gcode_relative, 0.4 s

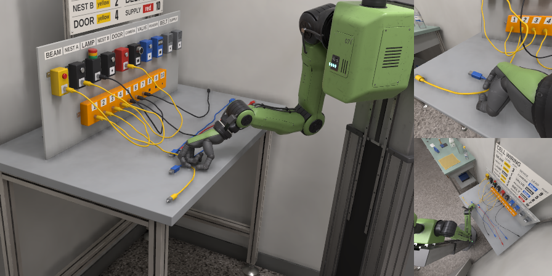R 441 -200 -3, 35 40 -85, 72 -70 -3, 5, tips 18 32 106, 18 62 108, 6 43 73, -10 41 64. Base. Camera 1006 983 676, -42 -82 -40, -90 43 6

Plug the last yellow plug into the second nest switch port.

G91 G1 X-1.3 Y0.0 Z3.3 A0.0 B0.0 C0.0 S7.7
M100 (index) 0.5 -1.4 -0.6
M100 (middle) -0.5 0.7 3.0
